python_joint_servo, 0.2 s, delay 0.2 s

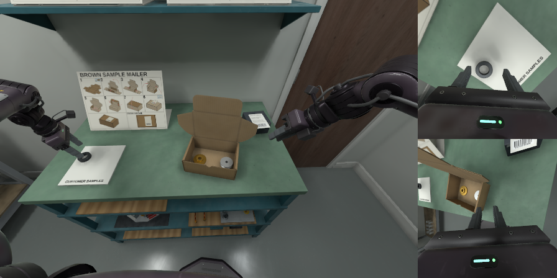R joints 110 64 -97 109 -65 19 -50, 518 -181 212, 25 46 -85, 28 -88 -40, 25. L joints 107 62 -130 44 -73 33 -157, 500 609 74, 12 -15 -98, -78 -63 0, 73. Torso joints 744. Base. Head 6 46. Camera 136 10 576, 69 7 -72, 10 -100 0
right.servo_j([1.913, 1.115, -1.690, 1.906, -1.142, 0.334, -0.875])
right.gripper.move(0.025)
left.servo_j([1.864, 1.076, -2.268, 0.768, -1.277, 0.582, -2.734])
left.gripper.move(0.073)
torso.move(0.744)
base.move(0.000, 0.000, 0.000)
head.move(0.099, 0.801)

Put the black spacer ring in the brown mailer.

left.servo_j([1.847, 1.054, -2.285, 0.717, -1.275, 0.609, -2.758])
